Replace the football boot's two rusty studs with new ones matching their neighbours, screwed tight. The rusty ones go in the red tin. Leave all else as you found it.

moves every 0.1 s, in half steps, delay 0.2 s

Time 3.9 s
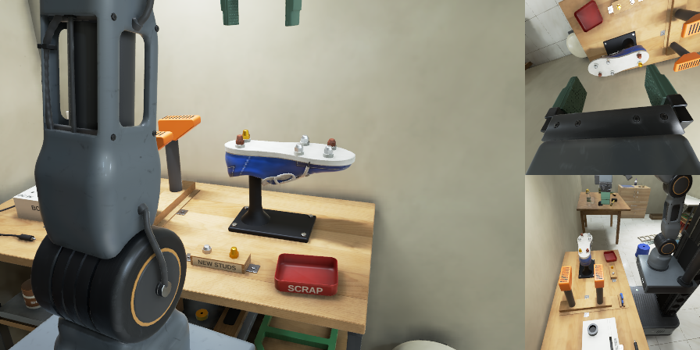C523 R498503420501600501408500539094e465483347

R486524533500546500460
R481540554500574500460
R475552569500598500500
R472566580500610500460
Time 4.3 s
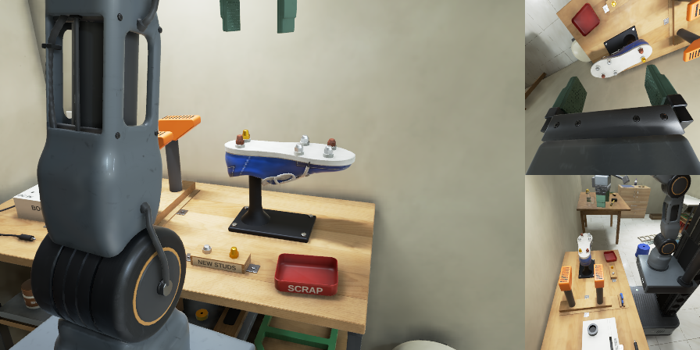C523 R496507424501600501419500559094e466483349

R469572583500612500460
R469578580500612500460
R474582573500612500460
R482582550500610500500
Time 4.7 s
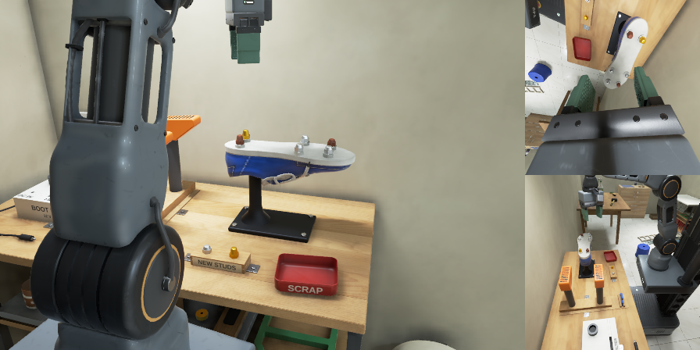C523 R490522442500600500488500599058e467486360

R491578523502604499500
R497562505502578499500
R498542501500546500500
R500526500500522500500
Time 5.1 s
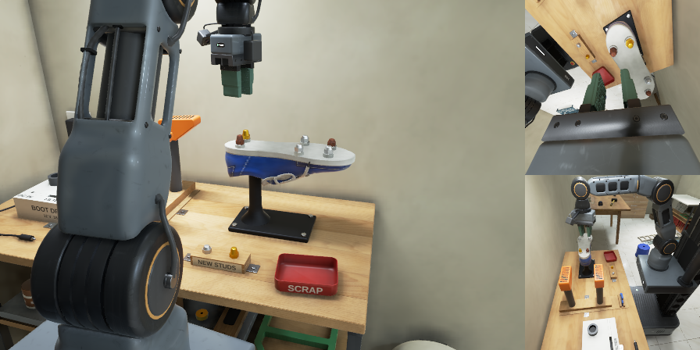C523 R486540451500600499565500576023e467490368

R500516500
R500506500
R500504500
hold
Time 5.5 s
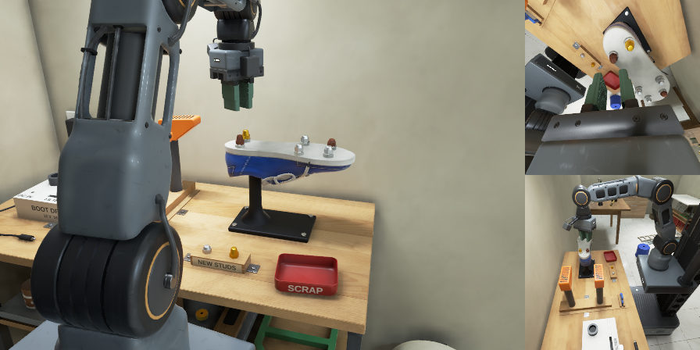C523 R486544451500600499572500569023e467490369

hold
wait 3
R500518500
R503538500
R503554500
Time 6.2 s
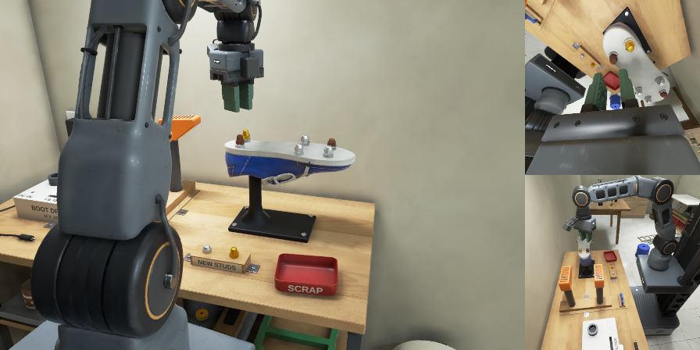C523 R486545451500600500572500569023e467490369

R502560499
R500552500
R500540500
R500526500
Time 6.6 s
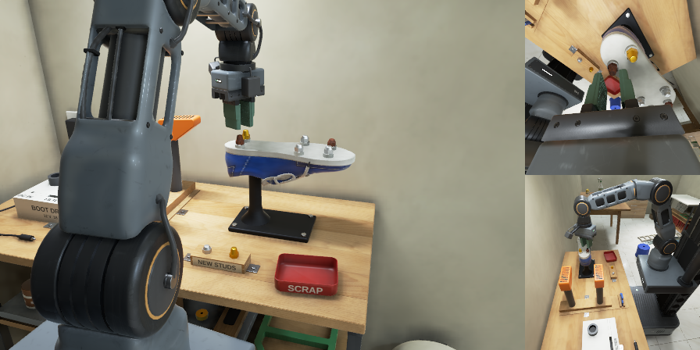C523 R487555451500600499572500569023e468490370

R500514500
R500508500
hold
R500502500
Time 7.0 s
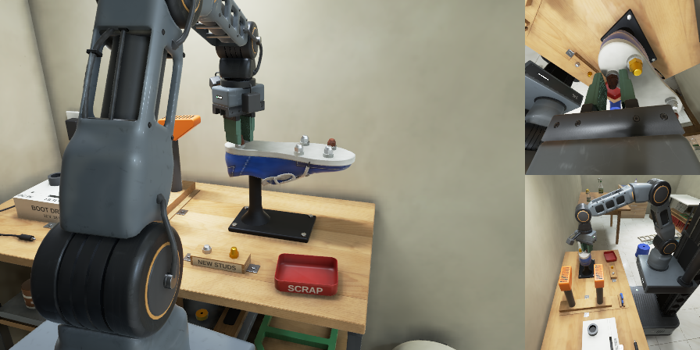C523 R487562451500600499572500569023e468491371

hold
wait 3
R500500500501500502477
hold
hold
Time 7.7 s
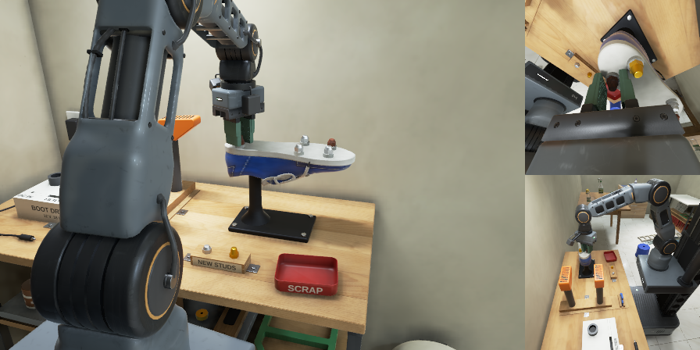C523 R487562451500600499572500569023e468491371

hold
hold
hold
R500500500500484500500
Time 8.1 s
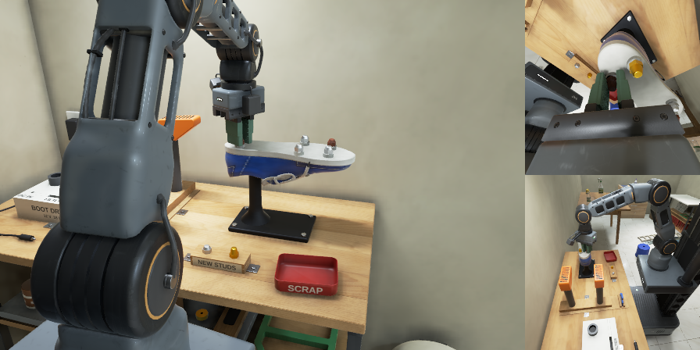C523 R487562451499600500572500569015e468491371

R500500500502458499500
R500500500502430499500
R500500500500402500500
R500500500500406500500
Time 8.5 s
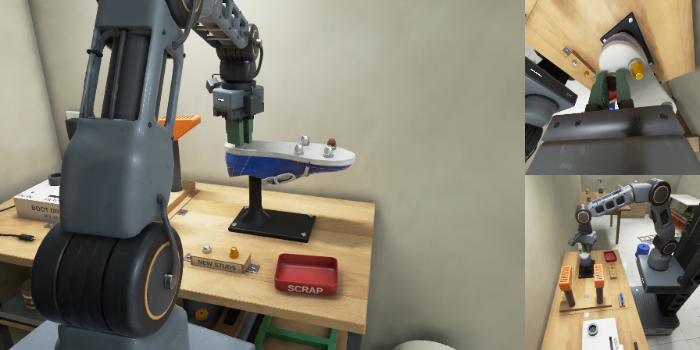C523 R487562451500600500562500578015e468491371

R500500500500432500500
R500500500500454500500
R500500500501460502500
R500500500501462502500
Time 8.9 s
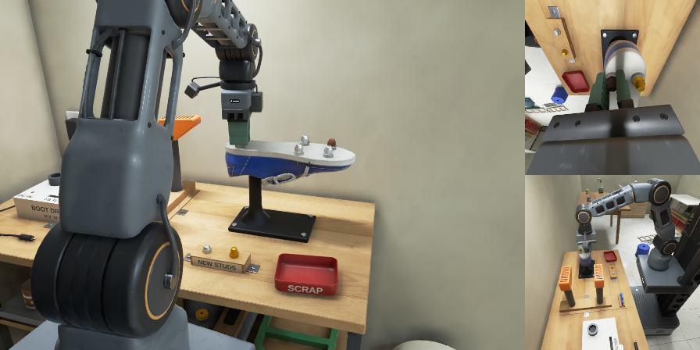C523 R487562451500600500504500600015e468491371

R500500500500462500500
R500500500500444500500
R500500500498414501500
R500500500498392501500
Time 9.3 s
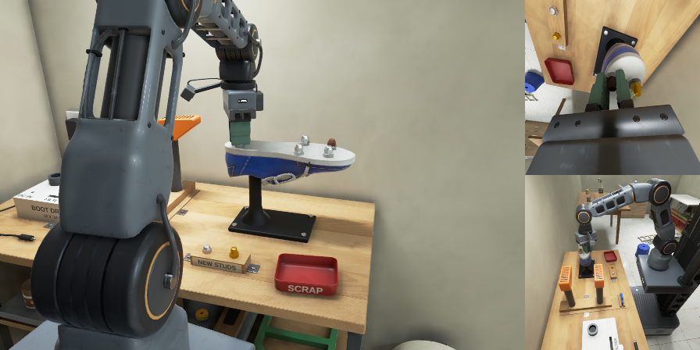C523 R487562451500600500470500595015e468491371

R500500500501386502500
R500500500501384502500
R500500500498384501500
R500500500498384501500
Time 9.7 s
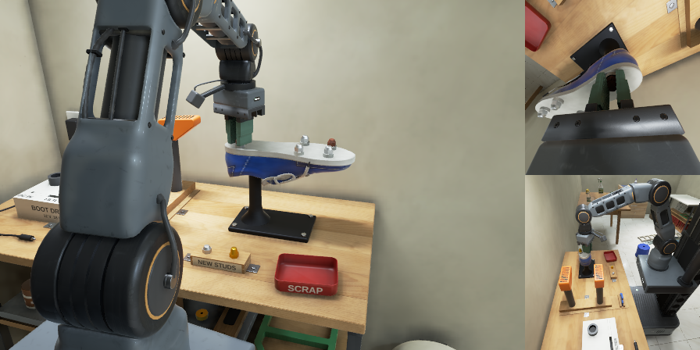C523 R487562451500600501416500555015e468491371

R500500500501382502500
R500500500501384502500
R500500500500384500500
R500500500500382500500
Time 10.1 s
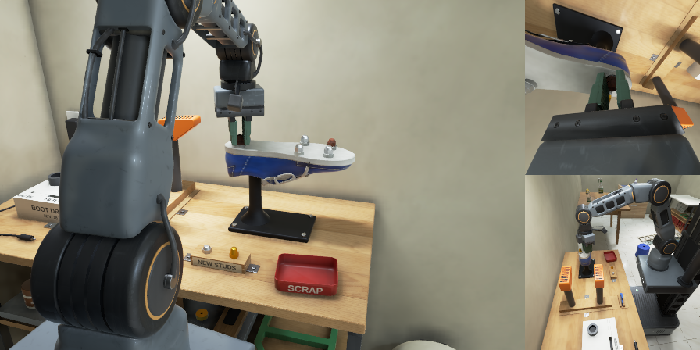C523 R487562451500600501404500470015e468491371

R500500500498384501500
R500500500498386501500
R500500500501384502500
R500500500501382502500
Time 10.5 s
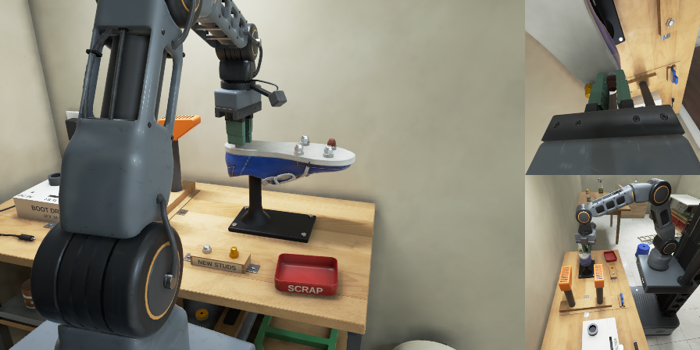C523 R487562451500600500461500408015e468491371

R500500500498382501500
R500500500498400501500
R500500500501430502500
R500500500501460502500
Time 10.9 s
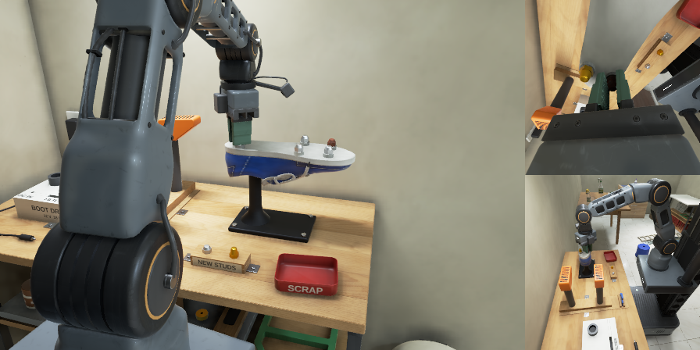C523 R487562451500600500554500416015e468491371

R500500500500484500500
hold
hold
R500500500498500501510
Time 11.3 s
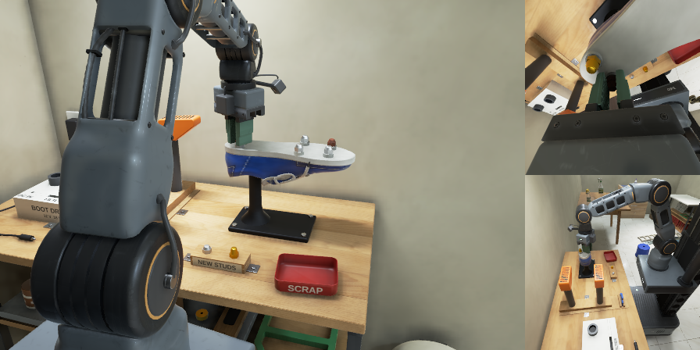C523 R487562451500600501573500432015e468491371

R500500500498500501508
hold
hold
hold
hold
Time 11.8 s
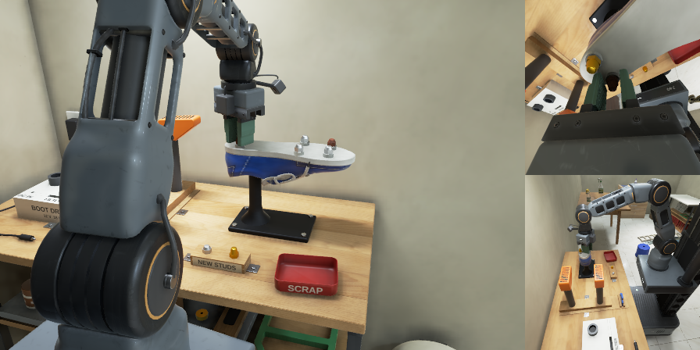C523 R487562451500600500573500432025e468491371

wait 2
R500500500500528500500
R500500500500558500500
R500500500500586500500
R500500500499606498500
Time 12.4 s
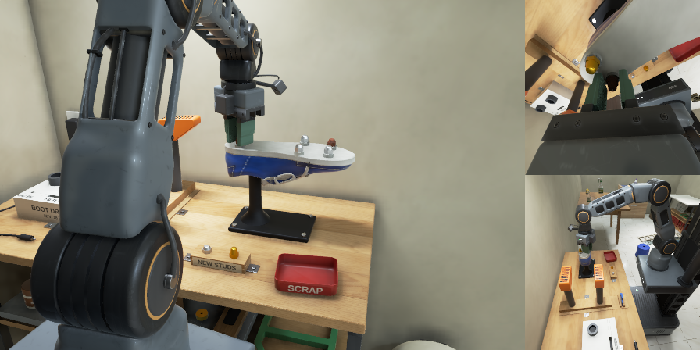C523 R487562451500600500567500426023e468491371

R500500500499616498500
R500500500499618498500
R500500500500616500500
R500500500500616500500
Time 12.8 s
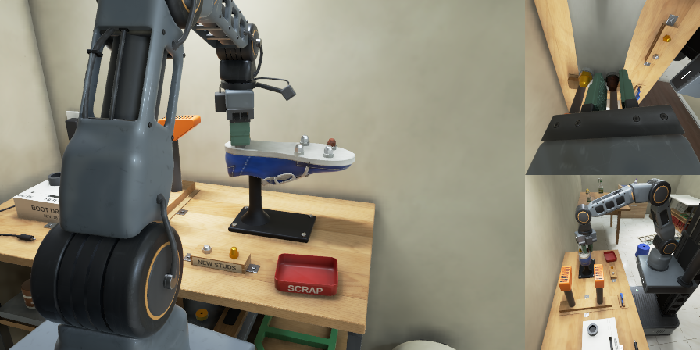C523 R487562451500600500489500401023e468491371

R500500500499618498500
R500500500499618498500
R500500500499616498500
R502500499500618500500
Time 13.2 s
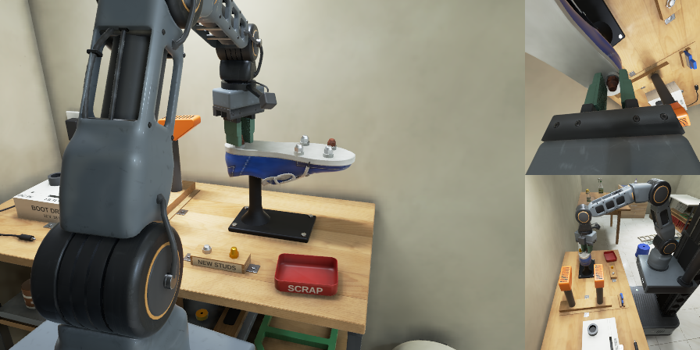C523 R487562451500600500423500436023e468491371

R500500500500618500500
R500498500500618500500
R500500500499618498500
R500500500499618498500
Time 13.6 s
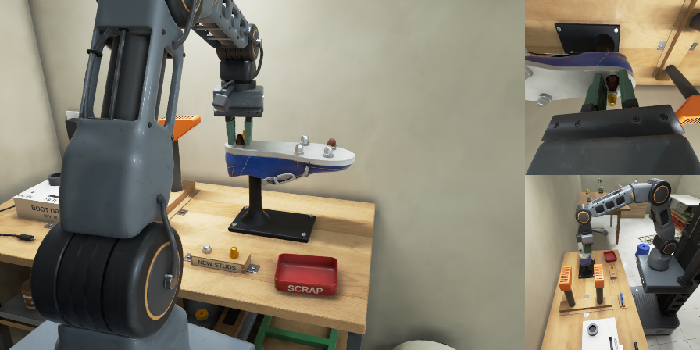C523 R487562451500600500402500518023e468491371

R500500500499616498500
R500500500500616500500
R500500500500618500500
R500500500500620500500
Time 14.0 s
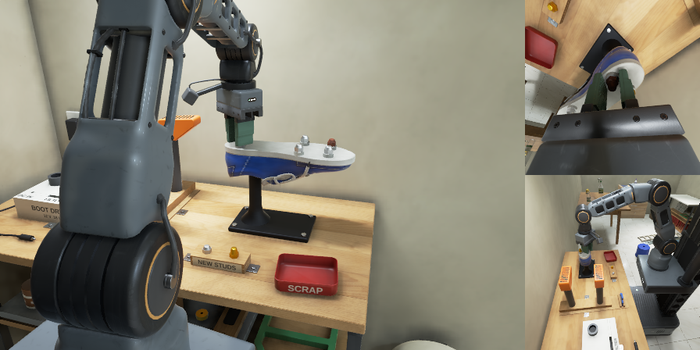C523 R487562451500600500451500587023e468491371

R500500500499618498500
R500500500499618498500
R500500500500618497500
R500500500502612499500
